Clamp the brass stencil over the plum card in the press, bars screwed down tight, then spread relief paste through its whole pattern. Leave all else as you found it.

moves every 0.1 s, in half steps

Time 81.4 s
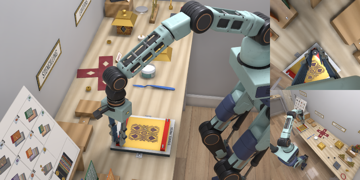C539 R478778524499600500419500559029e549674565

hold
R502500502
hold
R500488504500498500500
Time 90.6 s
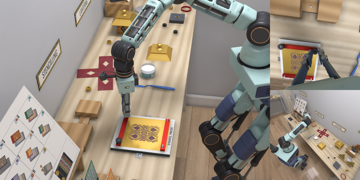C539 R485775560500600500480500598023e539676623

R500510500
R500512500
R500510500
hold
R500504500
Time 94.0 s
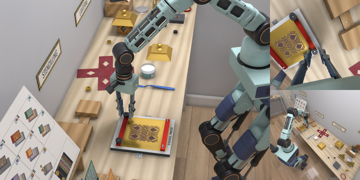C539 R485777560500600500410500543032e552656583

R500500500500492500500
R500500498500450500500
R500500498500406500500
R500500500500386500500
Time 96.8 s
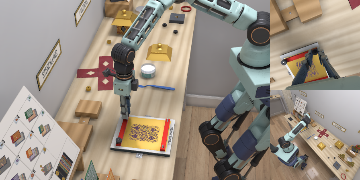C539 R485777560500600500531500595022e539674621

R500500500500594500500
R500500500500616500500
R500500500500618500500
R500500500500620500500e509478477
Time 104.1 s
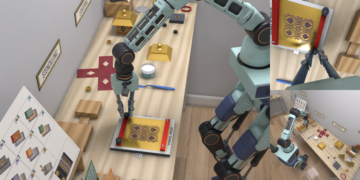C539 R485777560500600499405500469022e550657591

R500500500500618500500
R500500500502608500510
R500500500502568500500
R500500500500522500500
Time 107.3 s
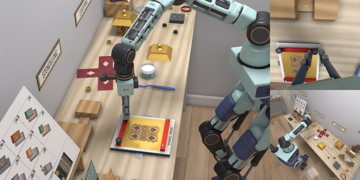C539 R485777560500600500487500599023e538677623

R500500500500496500500
R500500500
hold
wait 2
R500500500500546500500
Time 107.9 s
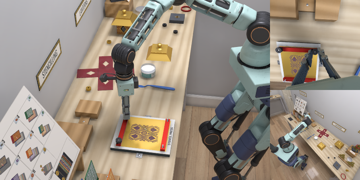C539 R485777560500600500486500599023e538677623

R500500500500590500500
R500500500500608500500e506480483
R500500500500610500500
R500500500500608500500
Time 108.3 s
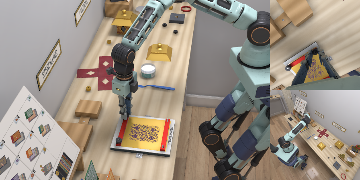C539 R485777560500600500557500582023e539673620

R500500500500608500500
R500500500500608500500e508480479
R500500500500606500500
R500500500500608500500
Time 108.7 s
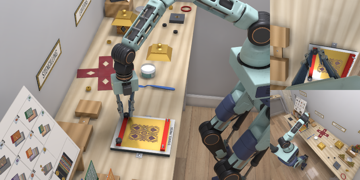C539 R485778560500600500599500515023e541668614

R500500500500608500500
R500500500500608500500
R500500500500606500500e509484477
R500500500500606500500
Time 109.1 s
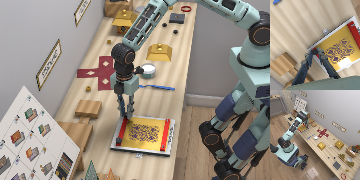C539 R485778560500600500579500439023e543664609

R500500500500610500500
R500500500500608500500
R500500500500608500500
R500500500500606500500
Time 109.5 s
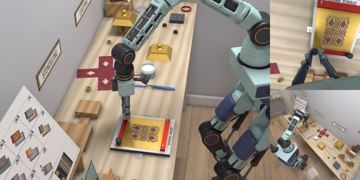C539 R485778560500600500510500401023e546660602

R500500500500610500500e509490475
R500500500500608500500
R500500500500608500500
R500500500500608500500
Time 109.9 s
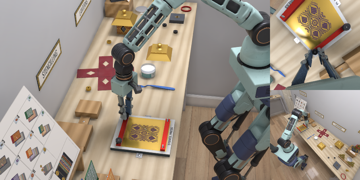C539 R485778560500600500434500425023e548658595

R500500500500606502500
R500500500500608502500
R500500500500608500500e509496471
R500500500500608500500
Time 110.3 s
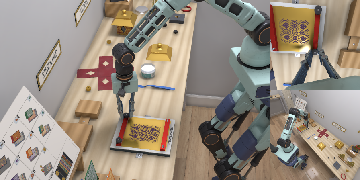C539 R485778560500600500400500495024e551657588

R500500500500604500500
R500500500500576502500
R500500500500552500500
R500500500500500500500
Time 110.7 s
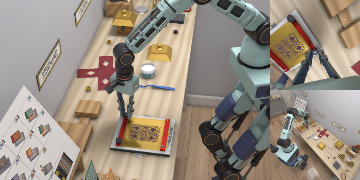C539 R485778560500600499415500552022e552656583

hold
hold
hold
hold
R500500500500498500512
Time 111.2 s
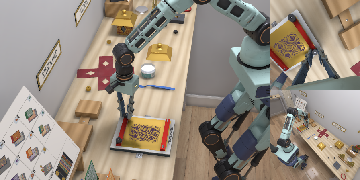C539 R485778560500600500411500546021e552656583

hold
hold
hold
hold
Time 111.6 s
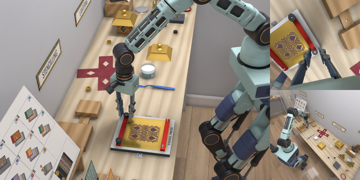C539 R485778560500600500411500546034e552656584

R500488502
R503470508
R510460533500498500500
R518462566500494500503
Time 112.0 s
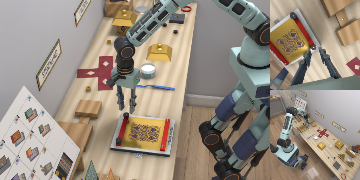C539 R486771565500600500410500544034e555653586

R525468596500494500500
R530474613500492500500
R535480623500492498500
R535484625500492498500
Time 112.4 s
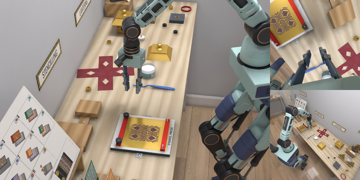C539 R493766590499600499408500539037e561644598

R535486625502490498500e527474561
R535488625502490500500
R533490627502492500500
R533492627502492498503
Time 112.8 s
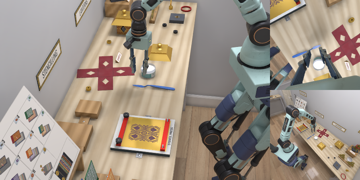C539 R500763618499600500405499533037e567638611

R535494625500492498500
R537496627500492498500
R535496625502492500500
R533496627502490500500
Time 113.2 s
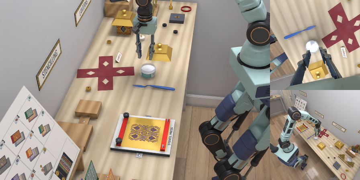C539 R507763645500600499404500526040e571637622

R533498627502490500500
R535500625502492500503e513510559
R535502627502492500500
R535502627500492500500
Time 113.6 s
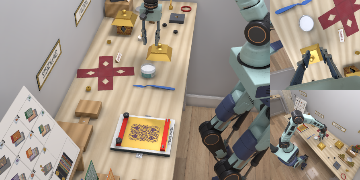C539 R514762673500600499402500520043e574639634

R535502625500492500500
R535504625502492500500
R535506625502490500500
R535508627502490500500
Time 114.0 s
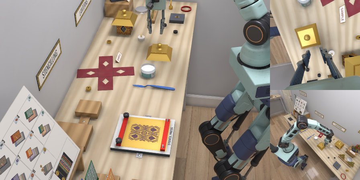C539 R520763697500600499401500514043e575646648

R535508627502492500500
R535510623502492500500
R535512625502492500500
R535516627502492500500e515568575
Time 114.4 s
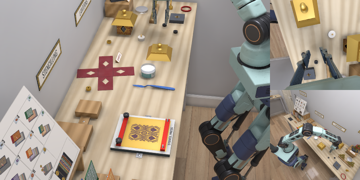C539 R528766728501600499400501506043e576657663

R532520619502492500500
R531526611502492502500
R522528586502494502500
R512526553502496500500
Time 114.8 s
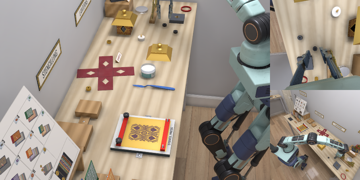C539 R534771749500600499400500501043e578675677

R505518528
R501510510
hold
hold
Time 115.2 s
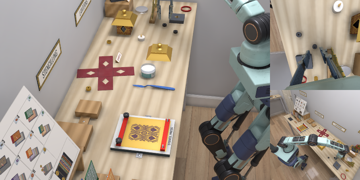C539 R534773751500600500400500501043e578679679

hold
R500502500500500500492
R499520492
R496542484500500502500
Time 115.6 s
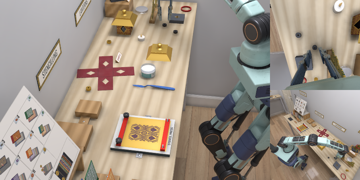C539 R534776750500600500400500501035e578679679

R496548486
R499542494
R500526500
hold
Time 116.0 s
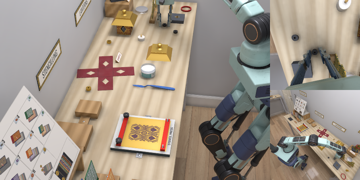C539 R534784749500600500400500501035e577681679

hold
R500498500500500500481
hold
hold
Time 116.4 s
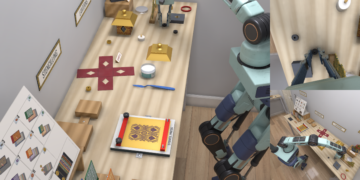C539 R534783749500600500400500501023e577681679

hold
hold
hold
R503482494500492500500
R506466481500480500500
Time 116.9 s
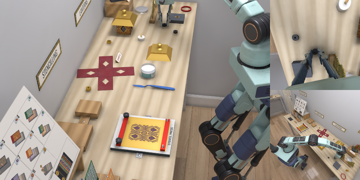C539 R534783749500600500400500500023e577680679

R510460448500456500500
R514464416500432500500
R517466391500414498500
R518470377498404498500
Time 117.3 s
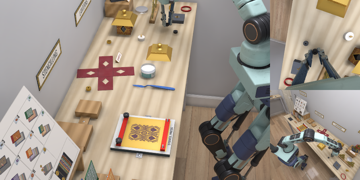C539 R537774732499600501412500452023e583660670

R513476372498402498500e544422450
R511480368498402498500e543432453
R508480366498400498500
R507482368498400498500
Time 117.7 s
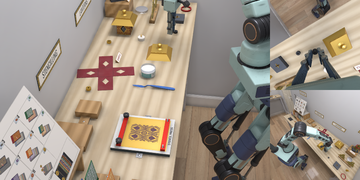C539 R540769704499600501468501405023e592643658

R503484369498402496500
R502486365498400496500
R498488367498400498500
R498488367498400500500
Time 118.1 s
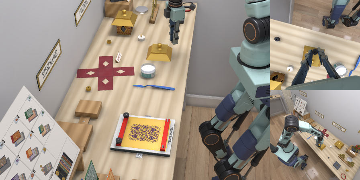C539 R541766675500600501542501409023e598634647

R496488366498400498500e520476461
R494490366498400498500
R490492368498400498500
R488492366498402500500
